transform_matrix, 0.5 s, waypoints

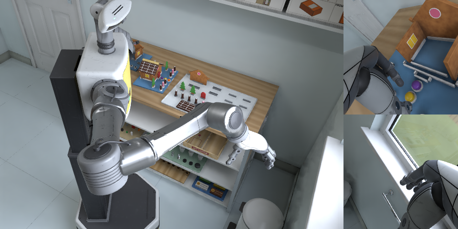R 543 -443 496, 0 0 -100, 100 0 0, 104, tips 9 -10 133, 25 112 135, 7 113 135, -11 113 131. L 5 822 47, 0 0 -100, 49 -87 0, 18, tips 15 -27 134, 17 -75 135, 7 -48 77, -11 -43 70. Base. Camera 251 -1039 1265, 5 72 -69, 100 -3 4
right matrix: 0.000 1.000 -0.002 0.543 1.000 0.000 0.001 -0.443 0.001 -0.002 -1.000 0.496; gripper: 0.104; thumb: 0.009 -0.010 0.133; index: 0.025 0.112 0.135; middle: 0.007 0.113 0.135; ring: -0.011 0.113 0.131
left matrix: 0.871 0.491 0.002 0.005 0.491 -0.871 0.002 0.822 0.003 -0.001 -1.000 0.047; gripper: 0.018; thumb: 0.015 -0.027 0.134; index: 0.017 -0.075 0.135; middle: 0.007 -0.048 0.077; ring: -0.011 -0.043 0.070
base: 0.000 0.000 0.000

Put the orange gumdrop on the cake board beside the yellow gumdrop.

left matrix: 0.871 0.491 0.002 0.005 0.491 -0.871 -0.001 0.822 0.002 0.002 -1.000 0.077; thumb: 0.015 -0.026 0.134; middle: 0.007 -0.047 0.080; ring: -0.011 -0.043 0.071
